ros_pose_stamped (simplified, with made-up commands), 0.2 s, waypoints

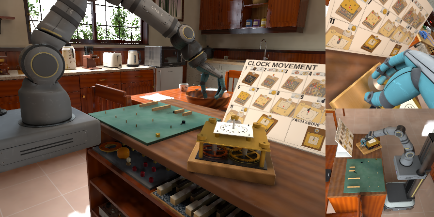R 522 -230 156, -1 0 -100, 68 -73 -1, 24, tips 13 21 105, 20 57 106, 5 57 106. Base. Camera -142 -713 323, 65 71 -26, 74 -67 1
pose: {position: {x: 0.5221, y: -0.2302, z: 0.1562}, orientation: {x: -0.931, y: -0.366, z: 0.005, w: 0.002}}
gripper: {position: 0.0236}
thumb: {thumb_x: 0.0127, thumb_y: 0.0211, thumb_z: 0.1047}
index: {index_x: 0.0201, index_y: 0.0573, index_z: 0.1056}
middle: {middle_x: 0.0053, middle_y: 0.0573, middle_z: 0.1056}
base: {forward: 0.0000, left: 0.0000, turn_left: 0.000}

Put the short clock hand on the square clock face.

pose: {position: {x: 0.5471, y: -0.1965, z: 0.1339}, orientation: {x: -0.834, y: -0.552, z: 0.002, w: 0.003}}
gripper: {position: 0.0235}
thumb: {thumb_x: 0.0128, thumb_y: 0.0211, thumb_z: 0.1047}
index: {index_x: 0.0201, index_y: 0.0575, index_z: 0.1057}
base: {forward: -0.0001, left: 0.0000, turn_left: 0.000}
